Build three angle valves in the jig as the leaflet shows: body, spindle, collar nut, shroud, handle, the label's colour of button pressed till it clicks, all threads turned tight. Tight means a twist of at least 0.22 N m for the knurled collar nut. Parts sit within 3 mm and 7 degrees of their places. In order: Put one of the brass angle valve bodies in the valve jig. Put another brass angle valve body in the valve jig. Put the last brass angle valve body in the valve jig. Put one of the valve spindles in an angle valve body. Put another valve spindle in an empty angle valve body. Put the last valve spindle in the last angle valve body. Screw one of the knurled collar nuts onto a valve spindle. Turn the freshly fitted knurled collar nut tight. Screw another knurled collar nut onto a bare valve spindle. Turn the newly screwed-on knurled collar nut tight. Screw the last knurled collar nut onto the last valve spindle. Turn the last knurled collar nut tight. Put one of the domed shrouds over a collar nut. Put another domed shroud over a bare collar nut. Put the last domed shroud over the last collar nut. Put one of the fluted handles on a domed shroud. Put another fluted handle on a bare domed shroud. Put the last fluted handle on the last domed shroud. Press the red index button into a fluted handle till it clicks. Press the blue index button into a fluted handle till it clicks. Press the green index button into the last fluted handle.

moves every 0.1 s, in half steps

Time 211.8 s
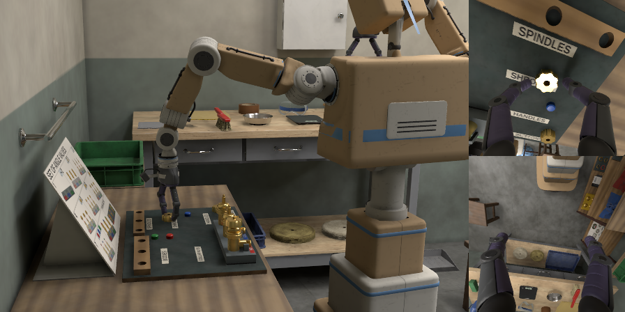C513 R619543778500600500405500470126t500426646i500574647e657488731 L454648667500600500447500585048t500532646i500468647e483528656

L503510499t500488500
Lt500492498i500512497
Lt500485494i500525491
Lt500475489i500538482
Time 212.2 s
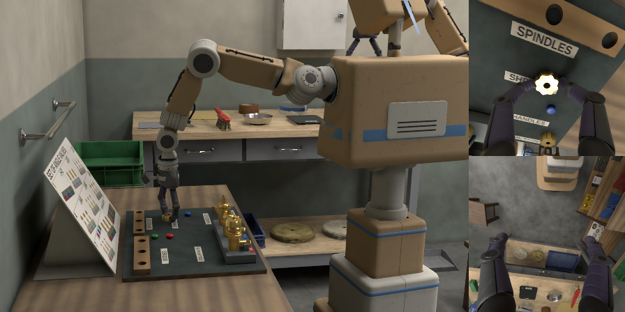C513 R619543779500600500405500470126t500426646i500574647e657488731 L454649667500600500447500585035t500526646i500474646e483530656

L503498499t500473489i500539481
Lt500473488i500540480
Lt500473489
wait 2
L511474491
